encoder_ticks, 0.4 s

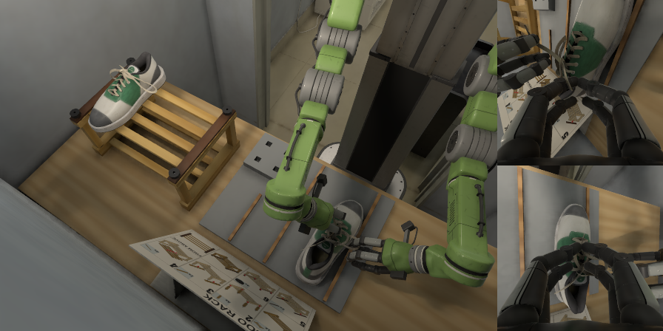R joints -13 22 53 24 94 -154 -9, 513 15 149, -39 36 -85, -2 92 39, 0, tips 18 -4 144, 18 10 144, -18 13 147, -18 -20 147. L joints 12 -7 58 51 88 -121 -40, 551 110 126, 15 -70 -69, -14 68 -72, 0, tips 18 2 143, 18 -9 144, -18 -12 146, -18 11 146. Torso joints 751. Base. Camera 880 50 1024, -39 -30 -87, -55 84 -4
1899,2297,2654,2320,3113,298,1944,0,18,-4,144,18,10,144,-18,13,147,-18,-20,147,2181,1970,2704,2633,3054,667,1595,0,18,2,143,18,-9,144,-18,-12,146,-18,11,146,751,0,0,2048

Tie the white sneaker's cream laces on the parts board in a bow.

1905,2411,2525,2279,3128,257,1817,0,18,4,140,18,-3,138,-18,13,147,-18,-20,147,2159,2018,2699,2586,3067,608,1590,0,18,-2,141,18,2,139,-18,-13,146,-18,11,146,751,0,0,2048
